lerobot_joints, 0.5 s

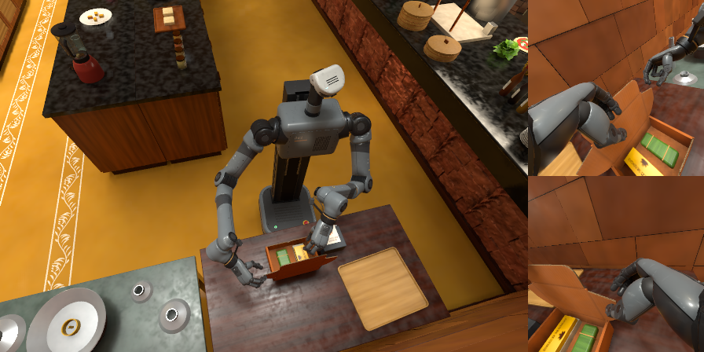R joints 20 43 2 87 86 -69 12, 628 -297 221, -9 74 -66, 99 12 0, 26, tips 17 26 123, 25 68 125, 6 68 124, -13 40 67. L joints 38 13 -39 112 21 -82 46, 551 -90 292, 3 -30 -95, -93 35 -14, 26, tips 17 -25 123, 25 -68 125, 6 -68 125, -13 -40 67. Torso joints 728. Base. Camera 882 -341 1419, -52 9 -85, 13 99 2
{"right_j1.pos": 20.5, "right_j2.pos": 43.1, "right_j3.pos": 2.3, "right_j4.pos": 87.1, "right_j5.pos": 86.0, "right_j6.pos": -69.4, "right_j7.pos": 12.2, "right_grip.pos": 27, "right_thumb_x.pos": 16.8, "right_thumb_y.pos": 25.6, "right_thumb_z.pos": 123.3, "right_index_x.pos": 25.4, "right_index_y.pos": 67.8, "right_index_z.pos": 124.7, "right_middle_x.pos": 5.6, "right_middle_y.pos": 67.6, "right_middle_z.pos": 124.3, "right_ring_x.pos": -13.1, "right_ring_y.pos": 40.4, "right_ring_z.pos": 66.8, "left_j1.pos": 37.5, "left_j2.pos": 12.8, "left_j3.pos": -38.8, "left_j4.pos": 112.5, "left_j5.pos": 20.7, "left_j6.pos": -82.4, "left_j7.pos": 45.5, "left_grip.pos": 27, "left_thumb_x.pos": 17.0, "left_thumb_y.pos": -25.4, "left_thumb_z.pos": 123.5, "left_index_x.pos": 25.4, "left_index_y.pos": -68.2, "left_index_z.pos": 124.6, "left_middle_x.pos": 5.6, "left_middle_y.pos": -67.9, "left_middle_z.pos": 124.7, "left_ring_x.pos": -13.1, "left_ring_y.pos": -40.4, "left_ring_z.pos": 66.5, "t1.pos": 728.4, "forward.pos": 0.0, "left.pos": 0.0, "turn_left.pos": 0.0}

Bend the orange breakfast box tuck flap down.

{"right_j1.pos": 20.6, "right_j2.pos": 43.1, "right_j3.pos": 2.3, "right_j4.pos": 87.1, "right_j5.pos": 86.0, "right_j6.pos": -69.5, "right_j7.pos": 12.1, "right_grip.pos": 27, "right_thumb_x.pos": 16.5, "right_thumb_y.pos": 25.7, "right_thumb_z.pos": 123.0, "right_index_x.pos": 25.2, "right_index_y.pos": 67.5, "right_index_z.pos": 124.5, "right_middle_x.pos": 5.6, "right_middle_y.pos": 67.5, "right_middle_z.pos": 124.2, "right_ring_x.pos": -13.1, "right_ring_y.pos": 40.4, "right_ring_z.pos": 67.0, "left_j1.pos": 44.3, "left_j2.pos": 12.7, "left_j3.pos": -37.2, "left_j4.pos": 106.2, "left_j5.pos": 21.0, "left_j6.pos": -84.9, "left_j7.pos": 66.8, "left_grip.pos": 27, "left_thumb_x.pos": 17.1, "left_thumb_y.pos": -25.2, "left_thumb_z.pos": 124.2, "left_index_x.pos": 25.3, "left_index_y.pos": -68.1, "left_index_z.pos": 125.1, "left_middle_x.pos": 5.6, "left_middle_y.pos": -67.6, "left_middle_z.pos": 124.8, "left_ring_x.pos": -13.1, "left_ring_y.pos": -40.4, "left_ring_z.pos": 66.6, "t1.pos": 728.0, "forward.pos": 0.0, "left.pos": 0.0, "turn_left.pos": 0.0}
